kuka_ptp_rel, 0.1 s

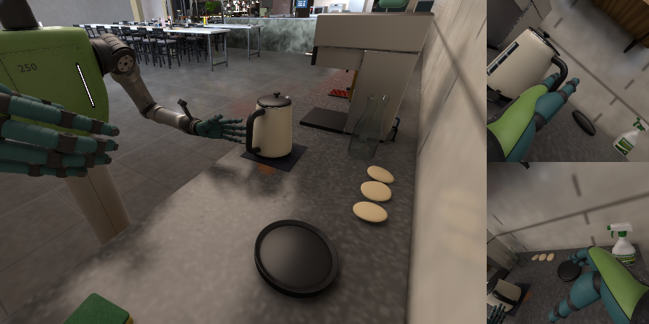R joints 58 43 -22 103 81 -74 64, 579 -161 358, -1 85 -52, 100 -2 -6, 96, tips 15 -12 123, 21 106 124, 4 106 125, -13 107 122, -28 104 102. L joints -29 28 5 127 -7 -1 112, 447 245 112, 66 -75 -5, -73 -64 -24, 48, tips 68 -88 87, 35 -146 93, 6 -157 98, -23 -148 94, -49 -124 82. Camera 888 -272 470, -44 70 -56, 85 53 -1

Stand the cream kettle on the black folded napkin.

L: PTP_REL {A1 -2.00, A2 -0.70, A3 0.44, A4 1.02, A5 -0.16, A6 0.84, A7 -0.54}
L: GRIP(48.3)
